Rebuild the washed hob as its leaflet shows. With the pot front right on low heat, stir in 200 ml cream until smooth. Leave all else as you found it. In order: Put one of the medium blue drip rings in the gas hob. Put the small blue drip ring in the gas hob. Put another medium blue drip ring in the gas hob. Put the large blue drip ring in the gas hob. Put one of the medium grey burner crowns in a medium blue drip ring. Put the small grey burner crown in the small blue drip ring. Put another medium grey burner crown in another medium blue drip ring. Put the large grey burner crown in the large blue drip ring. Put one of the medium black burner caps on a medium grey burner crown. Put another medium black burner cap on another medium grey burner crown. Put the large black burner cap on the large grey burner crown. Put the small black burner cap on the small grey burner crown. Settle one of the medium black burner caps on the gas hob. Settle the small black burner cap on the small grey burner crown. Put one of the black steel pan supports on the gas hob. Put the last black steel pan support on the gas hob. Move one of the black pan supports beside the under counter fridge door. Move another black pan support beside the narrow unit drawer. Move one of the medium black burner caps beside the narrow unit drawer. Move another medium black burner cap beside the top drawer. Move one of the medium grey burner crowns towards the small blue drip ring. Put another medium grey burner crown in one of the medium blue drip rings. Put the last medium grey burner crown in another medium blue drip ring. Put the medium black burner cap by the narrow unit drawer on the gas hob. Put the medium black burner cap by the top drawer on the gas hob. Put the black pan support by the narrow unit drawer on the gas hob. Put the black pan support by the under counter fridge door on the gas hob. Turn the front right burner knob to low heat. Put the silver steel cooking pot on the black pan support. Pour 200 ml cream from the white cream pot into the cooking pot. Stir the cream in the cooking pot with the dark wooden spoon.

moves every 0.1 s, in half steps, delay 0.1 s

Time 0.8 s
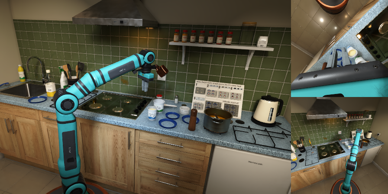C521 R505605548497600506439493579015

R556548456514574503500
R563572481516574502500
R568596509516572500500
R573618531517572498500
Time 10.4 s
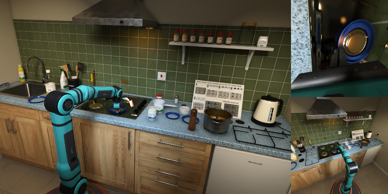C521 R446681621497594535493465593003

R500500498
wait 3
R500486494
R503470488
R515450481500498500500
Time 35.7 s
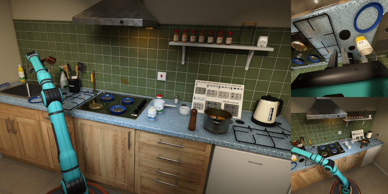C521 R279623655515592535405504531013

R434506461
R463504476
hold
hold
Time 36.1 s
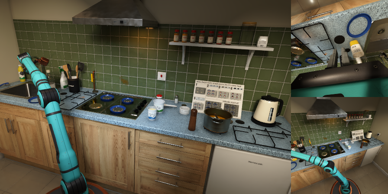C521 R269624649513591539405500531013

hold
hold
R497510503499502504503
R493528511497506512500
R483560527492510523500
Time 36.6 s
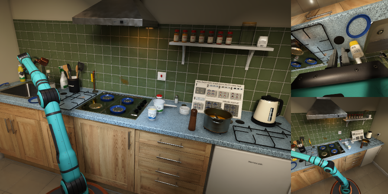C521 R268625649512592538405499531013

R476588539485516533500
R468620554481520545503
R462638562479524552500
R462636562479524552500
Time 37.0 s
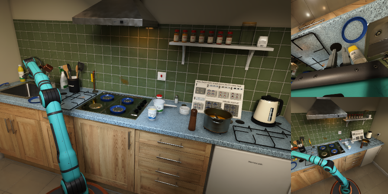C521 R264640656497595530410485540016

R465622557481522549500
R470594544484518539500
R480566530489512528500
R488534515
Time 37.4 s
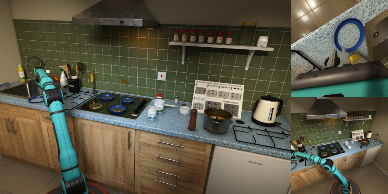C521 R258660666476595522421468553016

R496514507498502508500
hold
hold
hold
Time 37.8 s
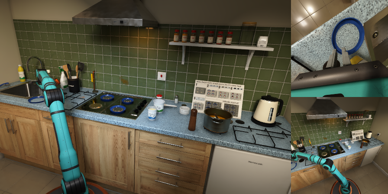C521 R258663667472594520424465555016

hold
R501510494
R502524490
R505546487500502500500
R508562484
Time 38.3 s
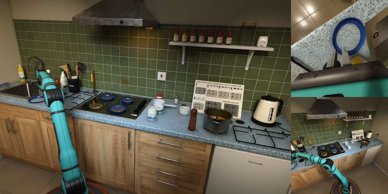C521 R258665667472594520424465554016

R505568487
R500562492
R494550499
R493538502
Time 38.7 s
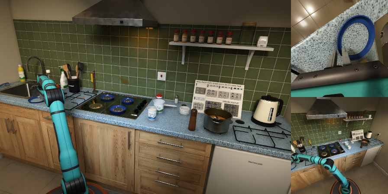C521 R258676665472594520424465555016

R496524501
R498510500
hold
hold
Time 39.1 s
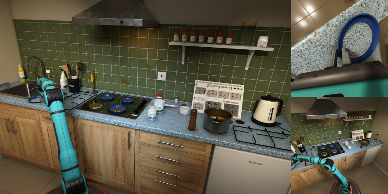C521 R257680666472594521424465555016

R499500498500500500484
hold
hold
R500498498
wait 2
R500484498
R500466498
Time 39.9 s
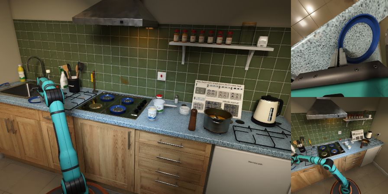C521 R257680666472594521424465555003

R500432498
R501404496
R501382496
R501372496
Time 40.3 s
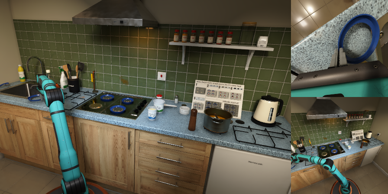C521 R257673666472594520424465555003

R503366497
R510370494
R542390490
R580418485
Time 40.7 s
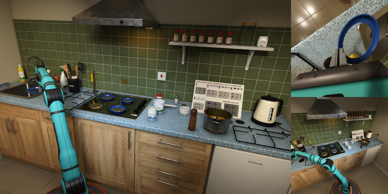C521 R258652666472594520424465555003

R623458479
R653490475
R668516472
R675526470
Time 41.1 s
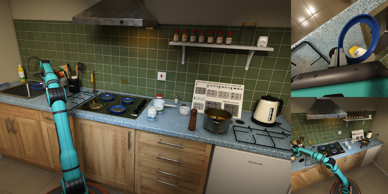C521 R274643664472594520424465555003

R675530470
R677530470
R677528470
R677528470
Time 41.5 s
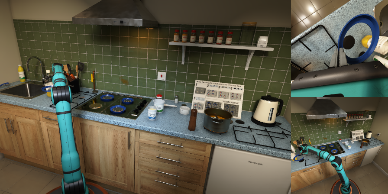C521 R302648659471594520424465555003

R677528470
R677528470
R677528470
R677528470
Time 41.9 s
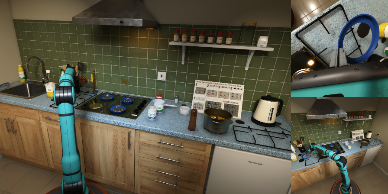C521 R330653655471594520424465555003

R675528470
R677528470
R677528470
R676528472
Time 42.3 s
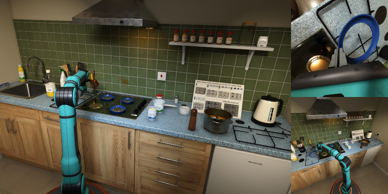C521 R358658651471594520424465555003

R676528472
R672528473
R657526474
R633526478
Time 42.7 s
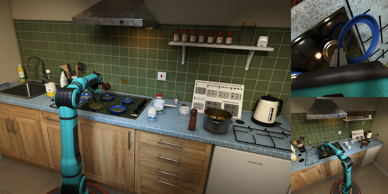C521 R386663646471594520424465555003

R593530484
R556532491
R524526496
hold
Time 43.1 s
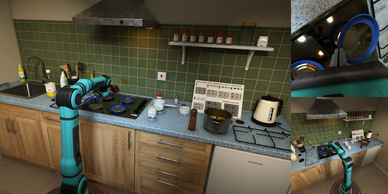C521 R404668644472594520424465555003

hold
hold
hold
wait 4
R500512500
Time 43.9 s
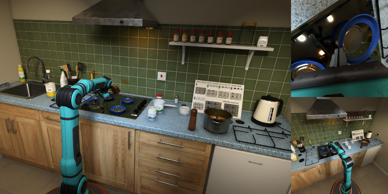C521 R405671644472594520424465555003

R502526500502500500500
R502542500
R502548500
R502544499501500502500
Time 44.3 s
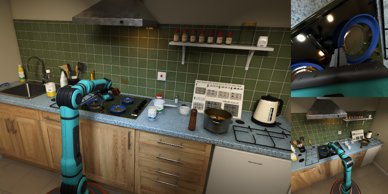C521 R405675644472594521424465555003

R500536498
R500520498
R500510498500500500510
hold
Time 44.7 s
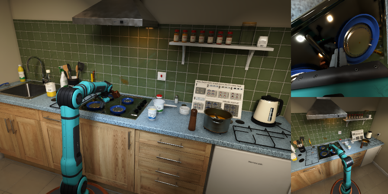C521 R405681644471593521424464555003

hold
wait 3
R505484495
R507466498
R501446513503502495500
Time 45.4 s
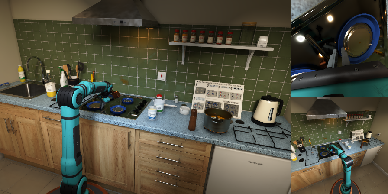C521 R406681644471594521424465555013

R491432537505504489500
R470426577507508479500
R454424610509512473500
R441422636510514468500
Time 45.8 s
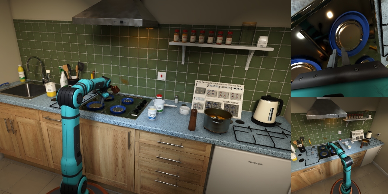C521 R404671651479595524424469556013

R434420648511514466540
R433418652513514464540
R430418654513516464540
R430418654513516464537
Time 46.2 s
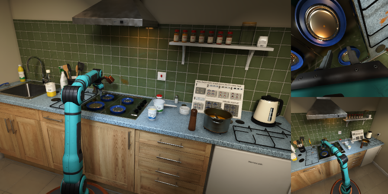C521 R394658675499595530423480561056

R430416654513516464500
R432416654513516464500
R433418652515516467500
R435432644513514466500
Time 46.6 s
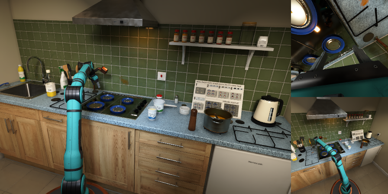C521 R383645700521591535426491567082

R437450635512514468500
R441488621508510475500
R444534608
R447574594
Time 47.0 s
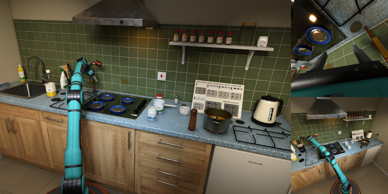C521 R372639722537585538430499571082

R452598583
R454604577
R455602571
R463586559
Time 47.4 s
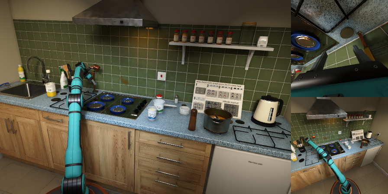C521 R364654736539584538430500572082

R470566544
R483538525
hold
R498504501
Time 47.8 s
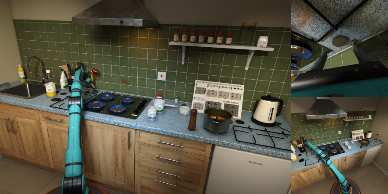C521 R360665744539584538430500572082

hold
hold
hold
R506506501
R511520507
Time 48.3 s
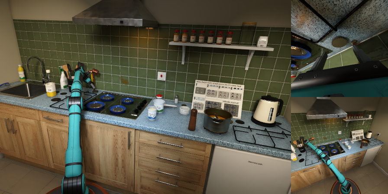C521 R359665744539584538430500572082

R520540518
R527554525
R529558526
R525554523
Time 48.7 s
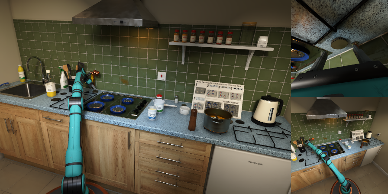C521 R362671746539584538430500572082

R521542516
R517532513
R513520507
hold
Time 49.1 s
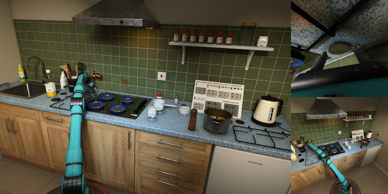C521 R366679750539584538430500572082

hold
hold
R500496498500500500460
R500496498500500500460
